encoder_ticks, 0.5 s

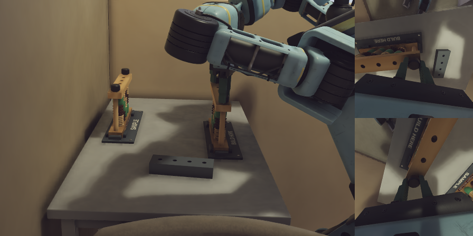R joints 152 16 -118 92 -59 73 86, 511 -63 178, 0 0 -100, 37 93 0, 29. L joints -41 139 86 126 107 -88 -84, 384 146 178, 0 0 -100, -20 98 0, 29. Torso joints 368. Base. Camera -129 1238 504, 50 -81 -31, -85 -53 3
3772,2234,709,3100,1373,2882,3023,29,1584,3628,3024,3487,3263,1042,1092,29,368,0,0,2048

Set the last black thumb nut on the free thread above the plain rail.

3851,2188,601,3098,1478,2811,3659,16,1539,3627,3077,3487,3247,1007,393,17,366,0,0,2048
